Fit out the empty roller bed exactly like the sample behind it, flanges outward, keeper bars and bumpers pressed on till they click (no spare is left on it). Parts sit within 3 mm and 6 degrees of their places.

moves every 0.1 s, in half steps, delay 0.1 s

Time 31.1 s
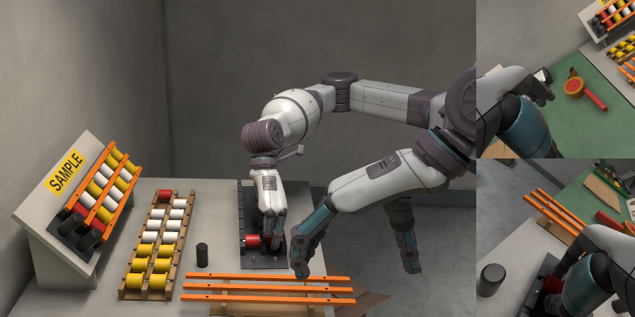C525 R527673501500600501505501400014t522535653i523584654m509555579e585615619 L543598377501600500600499496119t522514652i530370654m506370654e629608302

Rt500499500i500501500
Rt500499500i500501500
Rt500498500i500501500
hold
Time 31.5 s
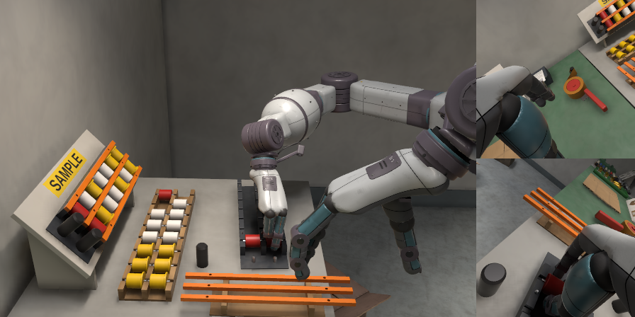C525 R527673501499600501505501400017t521533653i523586654m509555579e585615619 L543598377501600500600499496119t522514652i530370654m506370654e629608302

Rt500497500m500499503
R500498500m500500507
R500486500t500498500m500498509e500488502
R500468500m500500508e498478500
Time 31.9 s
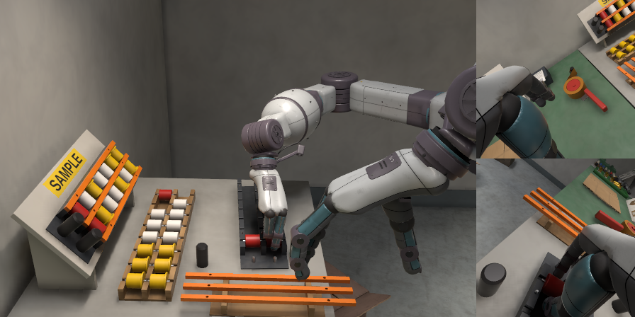C525 R527672501499600501505501400019t521531653i523586654m509554584e585615619 L543598377501600500600499496119t522514652i530370654m506370654e629608302

R493442505m500500506
R481428512m500500503
R455446532498502500500m499501503
R430476551496504498500e500496500
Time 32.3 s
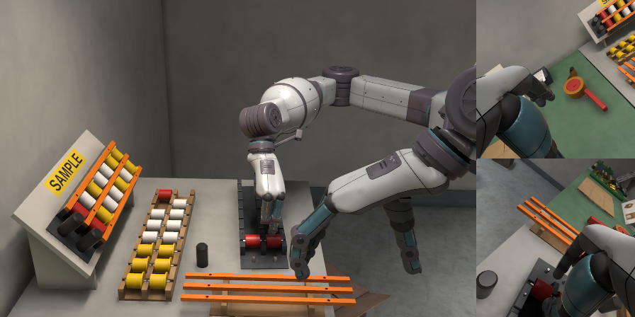C525 R523660504499600501505501400019t521530653i523586654m509554592e585610620 L544598377501600500600499496119t522514652i530370654m506370654e629608302

R409496565494504497500e498504498
R402500570494502499500e493506495
R402502570496502500500e486510488
R402500570496502500500e480506484 Le504498502
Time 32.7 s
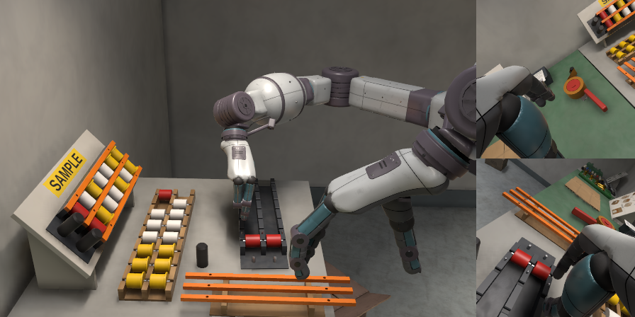C525 R504659518500600496503496400020t521530653i523586655m508555593e584611619 L543598377501600500600499496119t522514652i530370654m506370654e629608302

R402500570496504500500
R402502570496504500500
R401500568496504500500
R401502568496502500500e461502462
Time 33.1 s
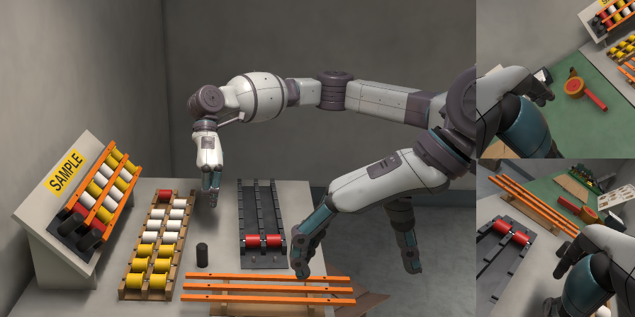C525 R487659530501600492501492400020t521530653i523586655m508555593e580613615 L544598377501600500600499496119t522514652i530370654m506370654e629608302

R405508566498502500500e459498457
R413514561498502502500e458502455
R437518544
R463518527500502500500
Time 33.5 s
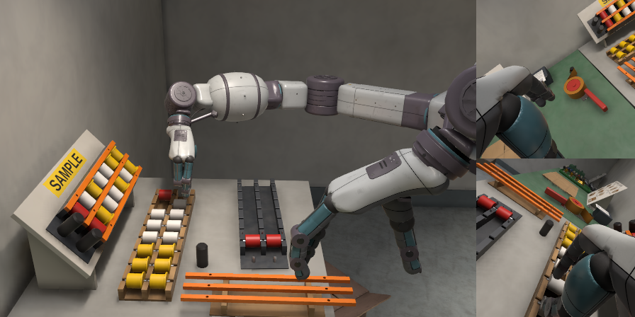C525 R467661544501599488500488401020t521530653i523586655m508555593e570614605 L543598377501600500600499496119t522514652i530370654m506370654e629608302

R483508510
hold
R500498500
hold
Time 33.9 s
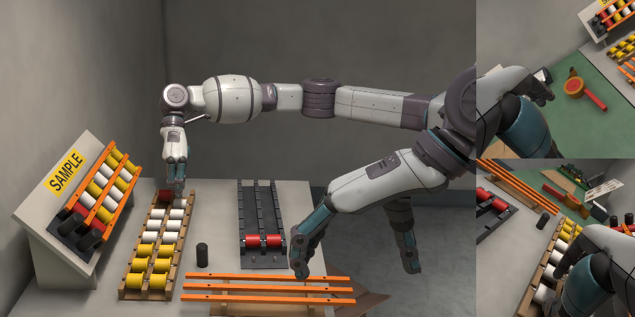C525 R465662545501599488499488401020t521530653i523586655m508555593e568615603 L543598377501600500600499496119t522514652i530370654m506370654e629608302

R500502500
R500508500500500502500
R502518498
R502536496
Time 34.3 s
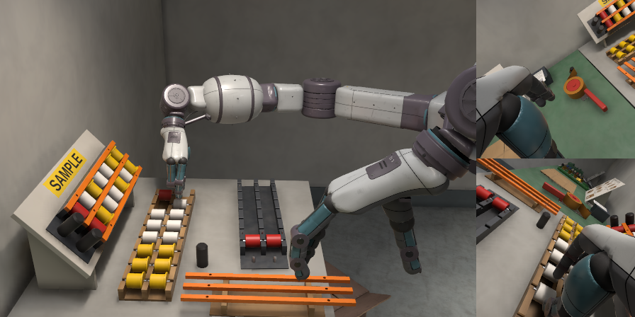C525 R465664545500599489499489401020t521530653i523586655m508555593e569616604 L543598377501600500600499496119t522514652i530370654m506370654e629608302

R499548494t500502500
R500546496t500505500i500496500
R500528498e500504500
R500512498t500504500i500496500e502494502
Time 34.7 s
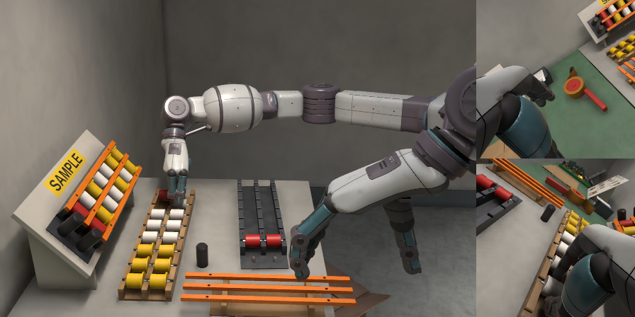C525 R465672544500599489499489401015t521534653i523584655m508555593e569619603 L543598377501600500600499496119t522514652i530370654m506370654e629608302

Rt500501500i500501500e500498500
Rt500502499i500497499m500500499
R500502500502500500500t501506499i501494499m501499496
Ri501493499
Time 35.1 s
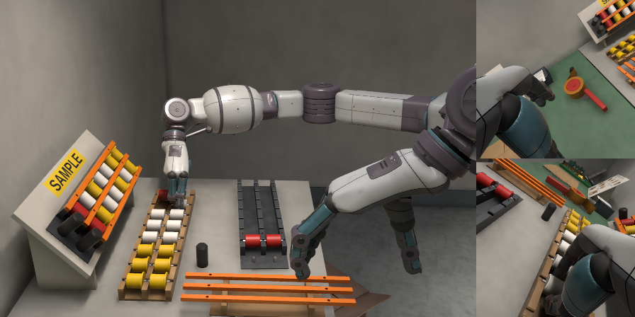C525 R465673544500599489499489401014t521535653i523583654m508555592e569619603 L543598377501600500600499496119t522514652i530370654m506370654e629608302

Rt500506499m500500496
R500498500t500506499i500493499m500500496
R500488502m500500496
R500472500m500500496
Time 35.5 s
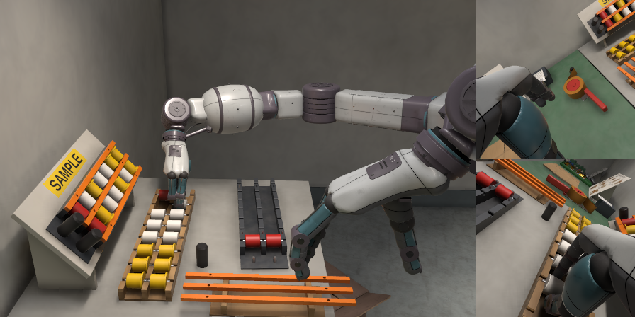C525 R465672544500599490499490401013t521535653i523583655m509554586e569618603 L543598377501600500600499496119t522514652i530370654m506370654e629608302

R506446497m500500496
R517430490498500500500
R541442475496500500500m500500496e528478533
R564472460494498501500e539490544
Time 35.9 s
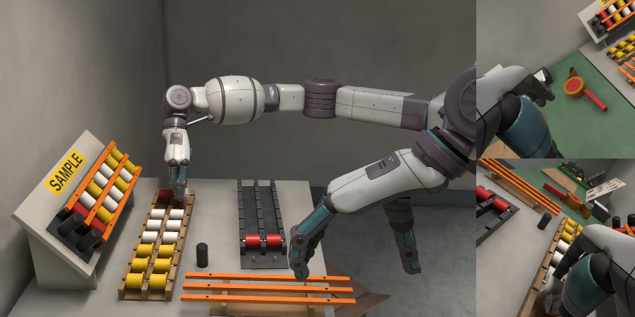C525 R469661542500599488499488401013t521535653i523583655m509554582e571614607 L543598377501600500600499496119t522514652i530370654m506370654e629608302

R583492452494496499500
R592500447492496499500t501507498m500502498
R596502442492496499500e550512544
R598502442492496499500e551510542
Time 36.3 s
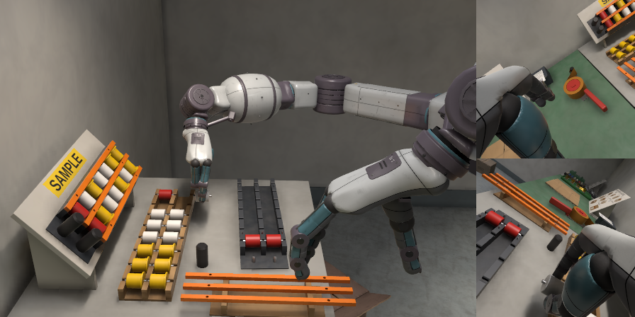C525 R484659532499599485501485401014t521535653i523583655m509556579e579615614 L543598377501600500600499496119t522514652i530370654m506370654e629608302

R598502442490496499500e547510537
R596504442490496499500e544510533
R590512445492498499500e538510528 Le496506500
R583522450492498497500e533512522
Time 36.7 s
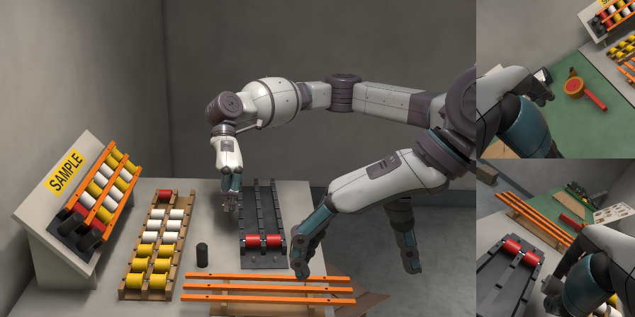C525 R504660520499598480503480402014t521535653i523583655m509556578e588616622 L544598377501600500600499496119t522514652i530370654m506370654e629608302

R560528465
R534526480496498498500
R513518492
R504508498
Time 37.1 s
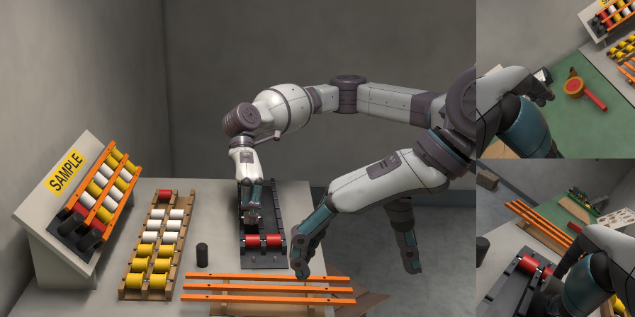C525 R515665514500597477504477403014t521535653i523583655m509556578e593619625 L544598377501600500600499496119t522514652i530370654m506370654e629608302

hold
hold
R502508498498498500500
R502516498496498500500
R500522500
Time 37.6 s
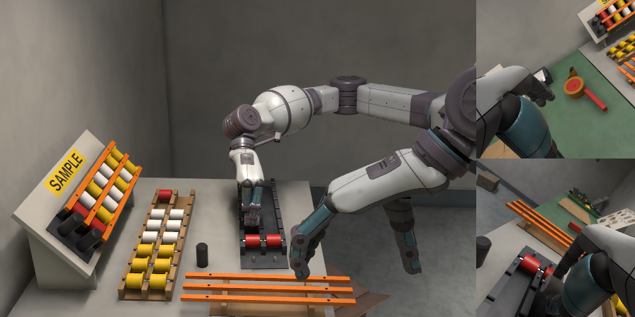C525 R515665513500597477505477403014t521535653i523583655m509556578e593620625 L543598377501600500600499496119t522514652i530370654m506370654e629608302

R500524500
R500524500
R500522500
R500516500
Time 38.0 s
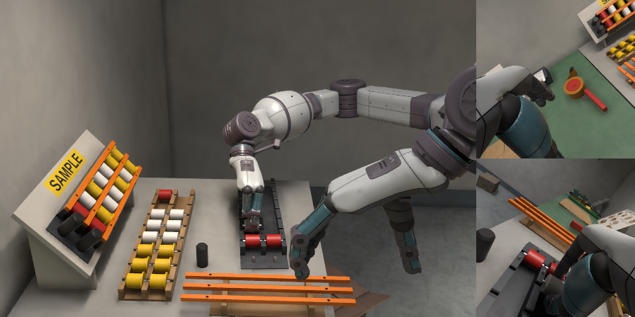C525 R515671513500597475505475403014t521535653i523583655m509556578e594623625 L543598377501600500600499496119t522514652i530370654m506370654e629608302

R500512500t501505499i501495499
R500508500t500502500i500498500
Rt500499500i500501500
hold
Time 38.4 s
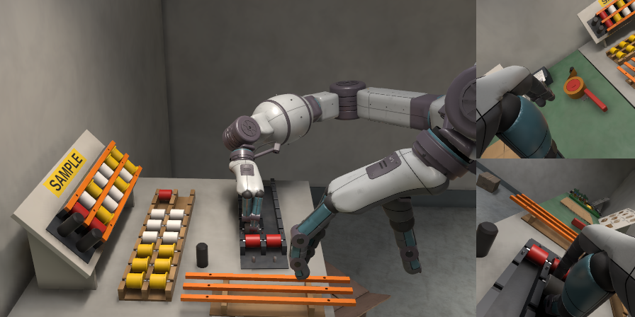C525 R515673513501597475505475403015t521534653i523583655m509556578e594623625 L543598377501600500600499496119t522514652i530370654m506370654e629608302

Rt500499500i500501500
Ri500501500
Rt500497500i500503500
hold
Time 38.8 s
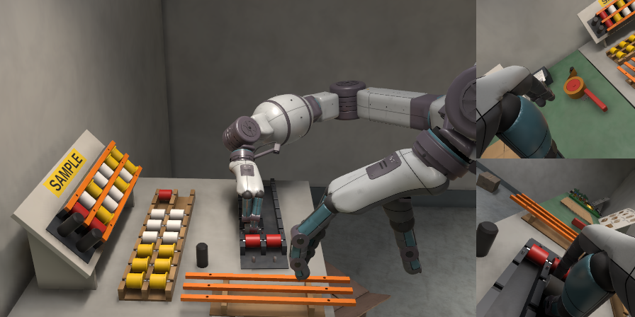C525 R515673513501597475505475403017t521533653i523584655m509556578e594623625 L543598377501600500600499496119t522514652i530370654m506370654e629608302

hold
Ri499502500
R500496500i499502500
R500486502i499503500
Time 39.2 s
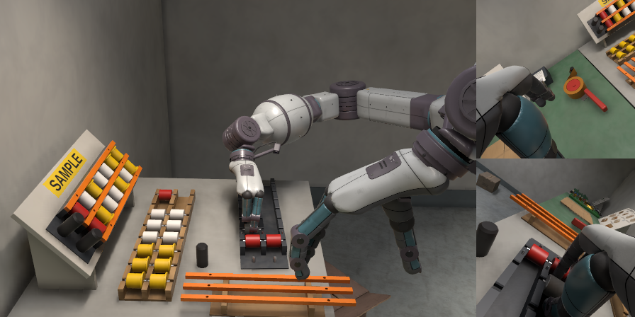C525 R515673513501597475505475403020t521530653i522585655m509556578e594623625 L543598377501600500600499496119t522514652i530370654m506370654e629608302

R498466502e498480502
R496442502502500500500i500501500m500499505e494470501
R487432493504500500500i500499500m500498509e481466492
R468448470508500501500i500498500m500498509
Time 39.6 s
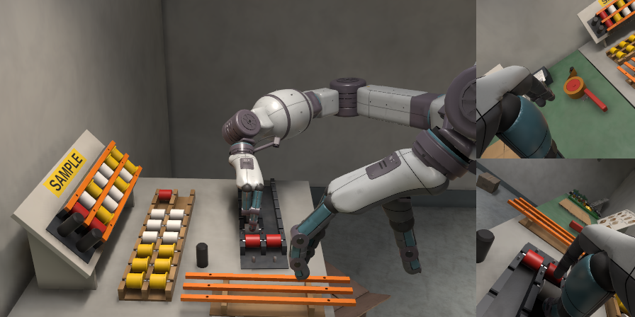C525 R514664514500597476505476403021t521530653i522588655m509555581e593618625 L543598377501600500600499496119t522514652i530370654m506370654e629608302

R449474446514500500500m500499508
R435490425518502500500m500500503
R429496416520504500500m500500503e405472417
R427498414520504502500m500500503e406468409
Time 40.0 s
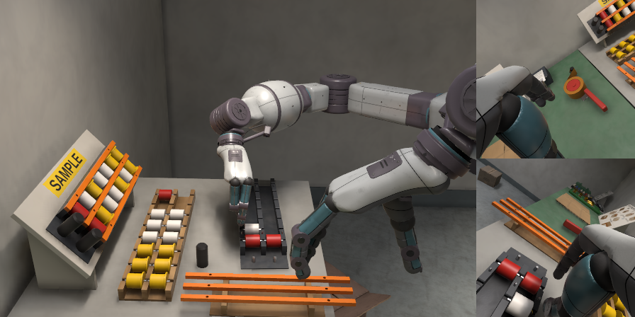C525 R503659503501599486504486401019t521530653i522587655m509554590e576614612 L543598377501600500600499496119t522514652i530370654m506370654e628608302

R427498414521502504500e414466406
R429500414521502504500e417468397
R427500414520504502500e422468390
R427500414520504502500e428468384
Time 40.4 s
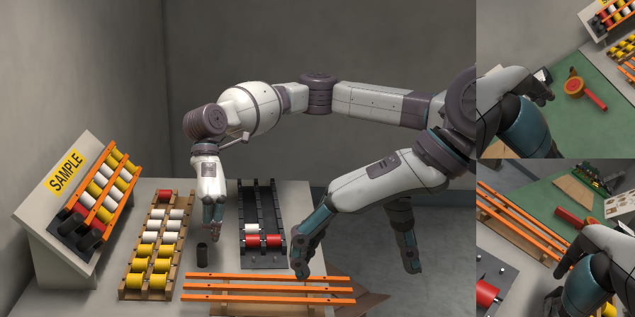C525 R488659486501600500503500400019t521530653i522587655m509554593e558608591 L544598377501600500600499496119t522514652i530370654m506370654e629608302

R427500414522504501500e433468375
R427500414523502503500e442470372
R427504416521502504500e450476367
R432514420519502504500e458482366
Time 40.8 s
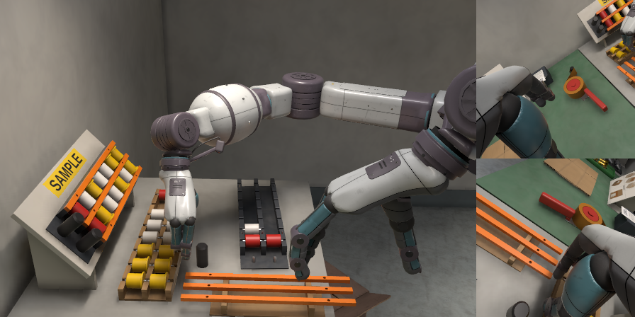C525 R473659470501599515501515401019t521530653i522587655m509554593e545602564 L543598377501600500600499496119t522514652i530370654m506370654e628608302

R444520432516502502500
R462520456512502503500
R479512478
hold
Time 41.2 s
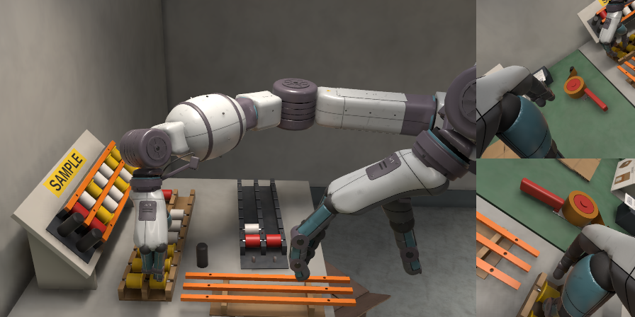C525 R463662458502597525500525403019t521530653i522587655m509554593e541601546 L543598377501600500600499496119t522514652i530370654m506370654e629608302

R498502500
R498500502500500502500
hold
hold
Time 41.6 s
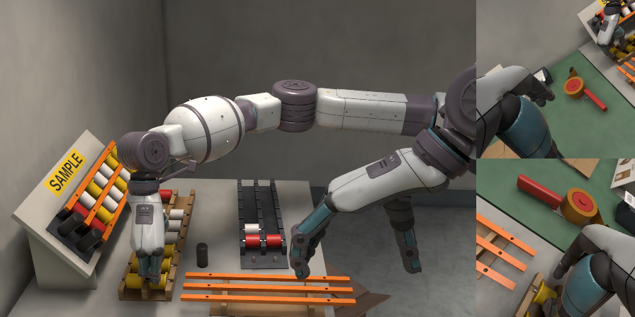C525 R463663458501597525499525403019t521530653i522587655m509554593e541601546 L544598377501600500600499496119t522514652i530370654m506370654e629608302

R500508502
R499518506500500498500
R499536510
R497546512t500501500i500497500
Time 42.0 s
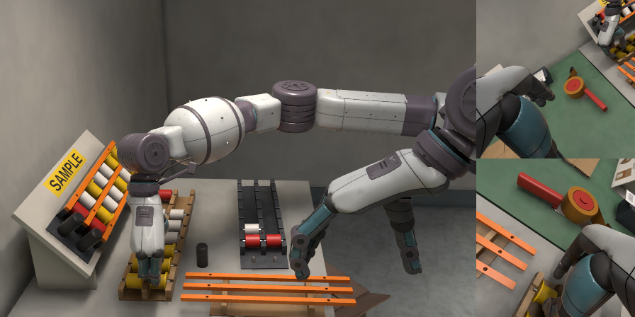C525 R463665459501597525499525403019t521530653i522587655m509554593e541604546 L544598377501600500600499496119t522514652i530370654m506370654e629608302

R499542510t500504500i501494500
R499526506e500506504
R500512502t500504500i501494500
Rt500501500i500498500
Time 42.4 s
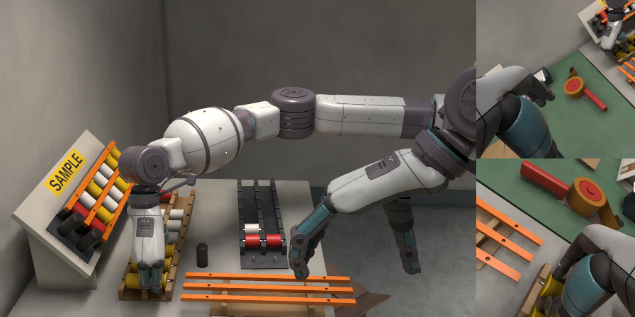C525 R462672461501597525499525403015t521533653i523582655m509554593e541606547 L543598377501600500600499496119t522514652i530370654m506370654e629608302

Rt501504499i501495499m500501498
Rt501507498i501493498m500499496
Rm500499496
Rt501508498i501492498m500500496
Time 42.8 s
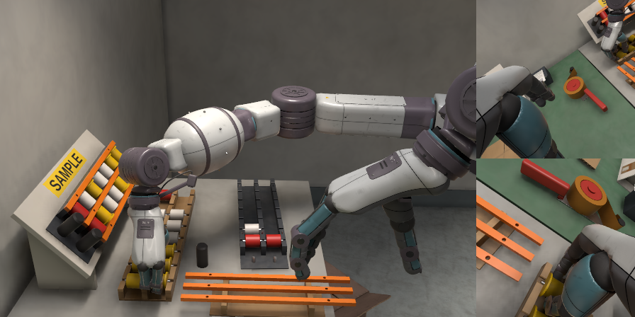C525 R462672460501597525499525403014t521533653i523581655m509554590e541606547 L543598377501600500600499496119t522514652i530370654m506370654e629608302

R500492500m500500496
R500478500m500500496
R502454502t500507499m500500496
R507426505
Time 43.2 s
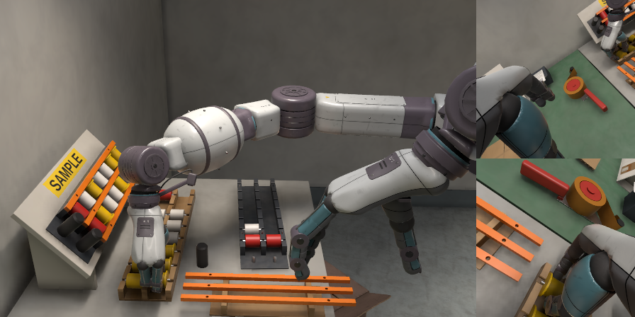C525 R462671461501597525499525403013t522534653i523581655m509554586e541606547 L543598377501600500600499496119t522514652i530370654m506370654e629608302

R522424519496500500500m500500496e509462541
R547450539490498501500e518478582
R568478562484498500500e533500623
R584494577482498498500m500501498e547516641
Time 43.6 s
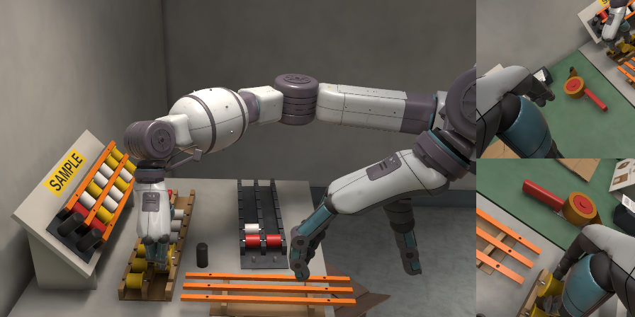C525 R469658465500598521500521402013t521533653i523581655m509554581e545600562 L543598377501600501600499496119t522514652i530370654m506370654e629608302

R590500582480498498500e560526648
R592502582478498499500e567532641
R592502580477498497500e574534632
R592500580479498496500e581532623
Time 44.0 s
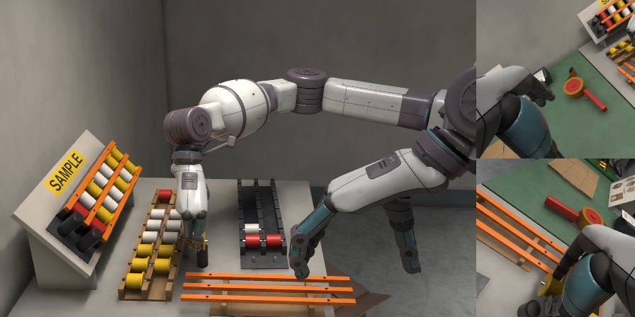C525 R487657481499600507501507400014t521533653i523581655m509555579e559605591 L543598377501600500600499496119t522514652i530370654m506370654e629608302

R594502581479498496500e586534615
R592502582479498496500e596532611
R592504582477496497500e599532601
R592504582479496496500e606530596
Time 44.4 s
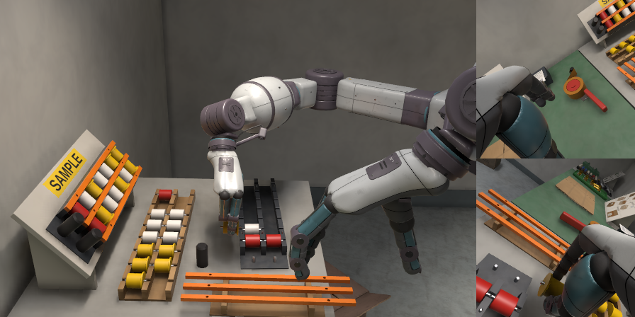C525 R506657496499600493502493400014t521533653i523581655m509555579e578611613 L543598377501600501600499496119t522514652i530370654m506370654e629608302

R588510578479498496500t502508498m500501499e609526588
R583520573481498496500
R565532559486498498500
R541540535490498497500
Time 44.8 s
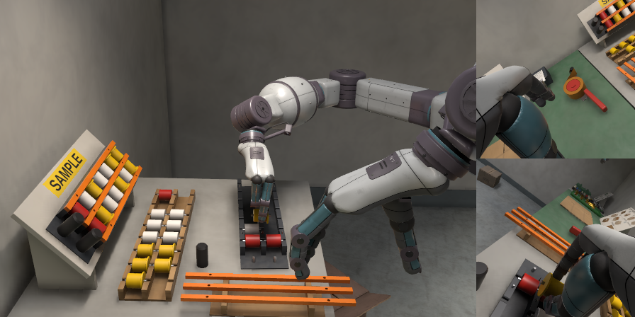C525 R524659511499598479504479402014t522534653i523581655m509556578e599616629 L544598377501600500600499496119t522514652i530370654m506370654e629608302

R518534516
hold
R500504500
hold
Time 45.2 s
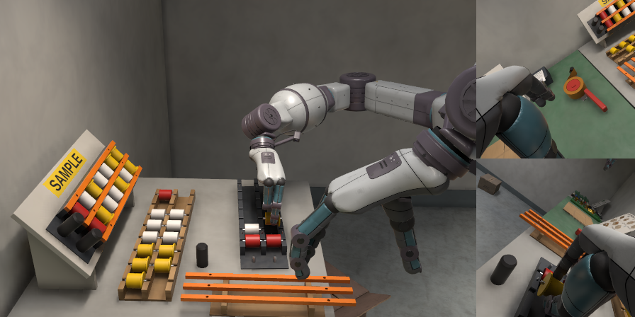C525 R527664514500597476504476403014t522533653i523581655m509556578e602618630 L543598377501600500600499496119t522514652i530370654m506370654e629608302

hold
R498506500
R496512498
R498520498
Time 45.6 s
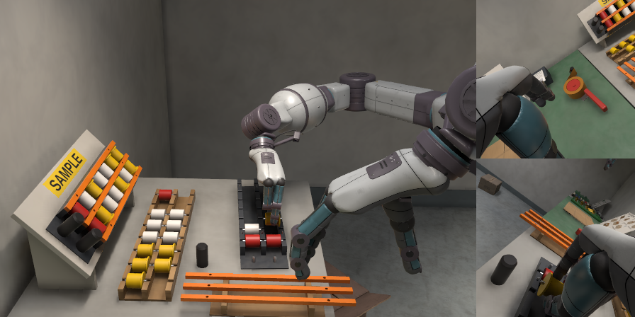C525 R527665514501597476504476403014t522534653i523581655m509556578e602619630 L544598377501600500600499496119t522514652i530370654m506370654e629608302

R500524500
R502528502
R502526502
R500520500500500502500e500498500
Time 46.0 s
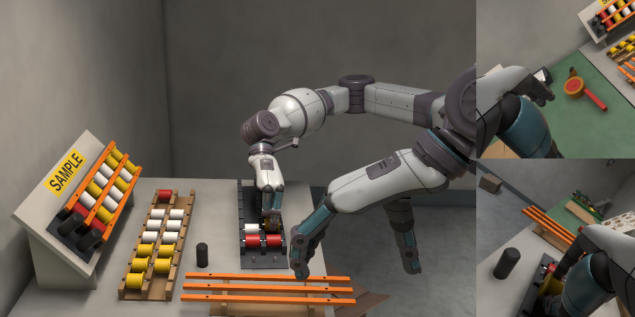C525 R527669513501597476505476403014t522534653i523581655m509556578e602620630 L543598377501600500600499496119t522514652i530370654m506370654e629608302

R500514500t501506499i501494499e500498500
R500508500t500502500i500498500
Rt500499500i500501500
R500504500
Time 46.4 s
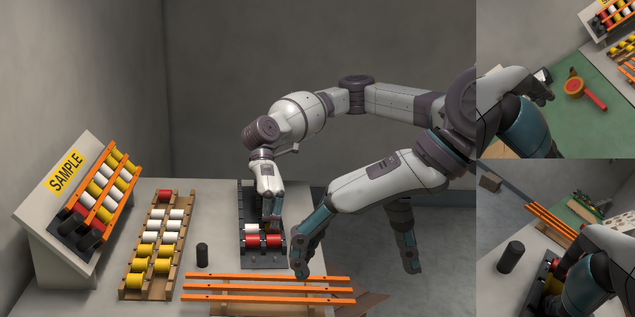C525 R527672513500597476505476403015t522533653i523581655m509556578e602621630 L543598377501600500600499496119t522514652i530370654m506370654e629608302

Rt500499500i500501500
Rt500499500
Rt500497500i499503500
hold
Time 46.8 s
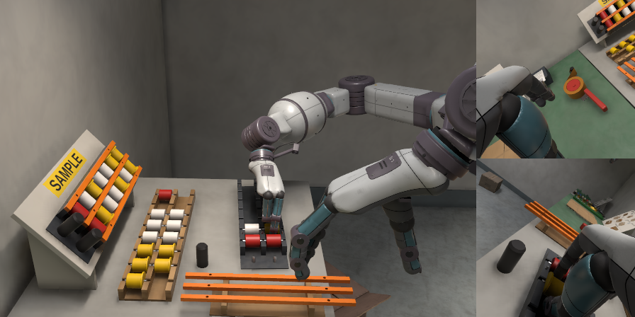C525 R527673513500597476505476403017t521532653i523583655m509556578e602621630 L543598377501600500600499496119t522514652i530370654m506370654e629608302

hold
Rt501500500i500502500
R500496500t500501500
R500486502t500501500
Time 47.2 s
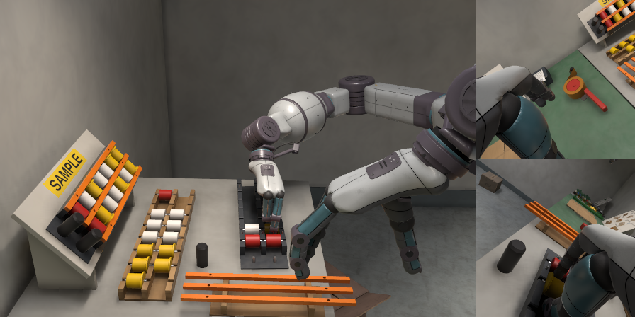C525 R527673514500597476505476403020t522529653i523584655m509556578e602621630 L543598377501600500600499496119t522514652i530370654m506370654e629608302

R498470502
R494446503i500501500m500499504
R486432498502500500500m500498508e485474494
R463446480508500499500m500499511e455470477
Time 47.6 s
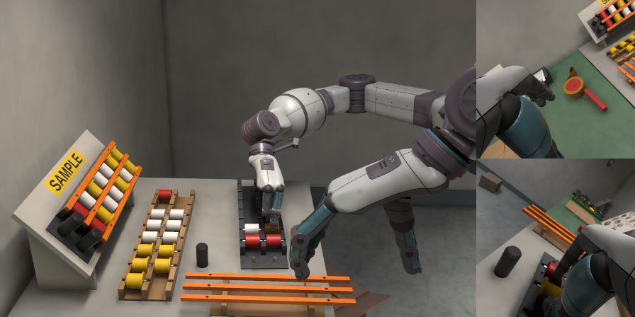C525 R526665514500597476505476403020t522530653i523586655m509555580e601618630 L543598377501600500600499496119t522514652i530370654m506370654e629608302

R441472461514500498500m500499509
R423492445518502500500m499501506
R412496436520502502500m499500503
R411498434520502502500m500501502e399476415
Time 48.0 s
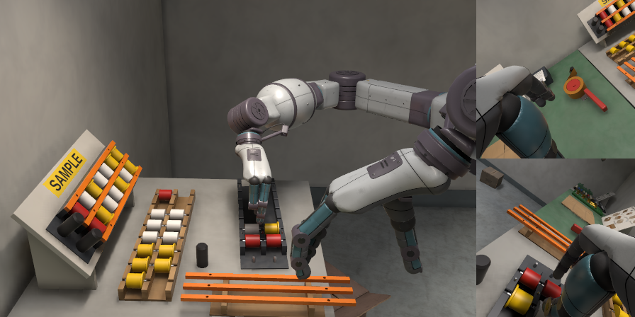C525 R514660506500599486504486401020t522530653i523587655m509554591e584614618 L543598377501600500600499496119t522514652i530370654m506370654e628609302

R411498434520502502500e402470409
R410498434520504502500e410468406
R410500434520504502500e416472401
R408500435520504502500e421470395
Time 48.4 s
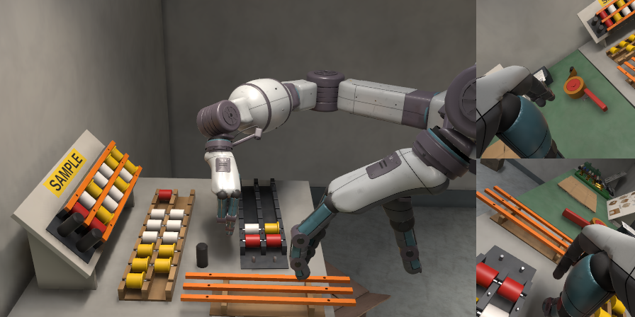C525 R495659494501600500502500400020t522530653i523587655m509554593e564608599 L544598377501600500600499496119t522514652i530370654m506370654e628609302

R410502434522502501500e424472384
R410500434523502503500e431472379
R411502434521502504500e439476376
R414510438519502504500e447480375
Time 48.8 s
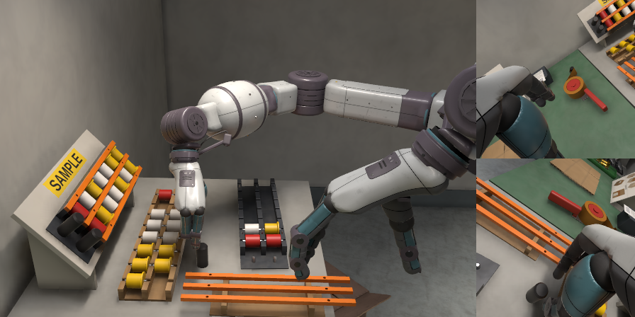C525 R477660481502599515501515401020t522530653i523587655m509555593e550603575 L543598377501600500600499496119t522514652i530370654m506370654e629608302

R425520445518502502500
R447522462512502503500
R469514480506502503500
hold
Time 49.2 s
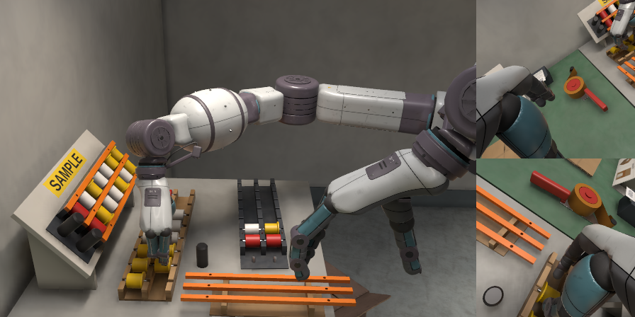C525 R463663472502597524500524403020t522530653i523587655m509555593e543602556 L543598377501600500600499496119t522514652i530370654m506370654e628608302

hold
hold
hold
hold
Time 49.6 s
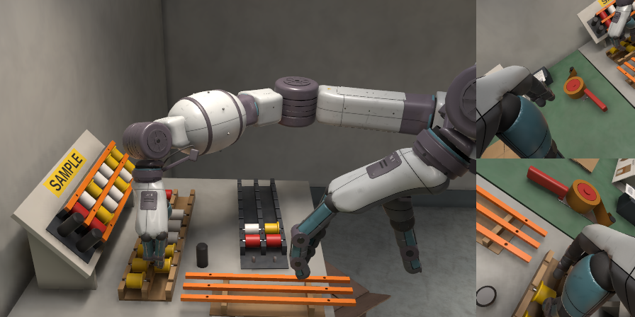C525 R463663472501597525499525403020t522530653i523587655m509555593e543602556 L544598377501600500600499496119t522514652i530370654m506370654e629608302

R500502500
R500508502
R501518506
R499536510502500502500
